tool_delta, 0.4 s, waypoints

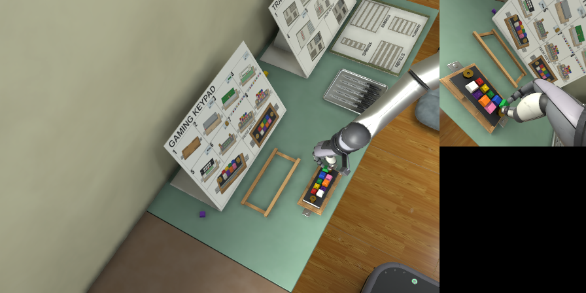R 189 1240 676, 18 98 -10, -85 21 49, 2, tips 13 30 104, 13 51 105, 6 38 53, -8 36 47. Base. Camera 1312, -9 85 52, 99 10 0

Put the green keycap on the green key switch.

R530511513502501503498t501508497i501492498m500500500r500500500 B500500500
